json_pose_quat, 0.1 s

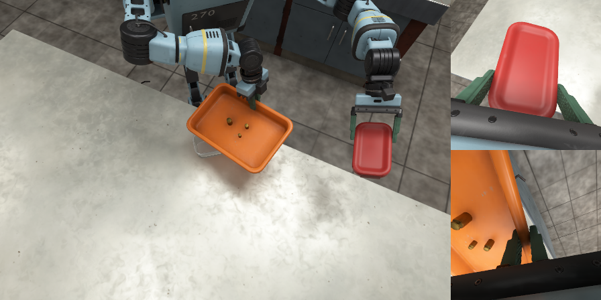R 515 8 151, 22 11 -97, -52 85 -2, 14. L 793 253 259, 71 -19 -68, -53 -78 -33, 97. Camera 1036 -293 1018, -40 15 -90, 33 95 1
{"right": {"position": [0.515, 0.008, 0.151], "rotation": [0.121, -0.271, 0.955, 0.023], "gripper": 0.014}, "left": {"position": [0.793, 0.253, 0.259], "rotation": [0.038, -0.857, 0.327, -0.397], "gripper": 0.097}}

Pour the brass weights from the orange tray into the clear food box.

{"right": {"position": [0.513, 0.050, 0.152], "rotation": [0.131, -0.324, 0.937, 0.028], "gripper": 0.000}, "left": {"position": [0.792, 0.253, 0.259], "rotation": [0.038, -0.856, 0.327, -0.397], "gripper": 0.087}}
